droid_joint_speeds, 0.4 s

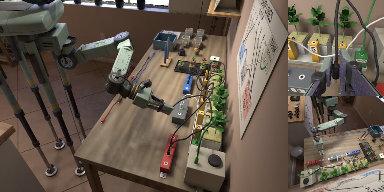R joints 6 108 92 96 139 84 -93, 744 -491 155, 89 -25 -39, -26 -96 2, 11. Torso joints 585. Base. Camera 610 -1104 724, 4 78 -63, 100 -6 -1

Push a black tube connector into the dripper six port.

[0.75, -0.09, 0.77, -1.11, 0.53, -0.01, -0.43, 1.00, -0.001, 0.000, 0.000, 0.000]
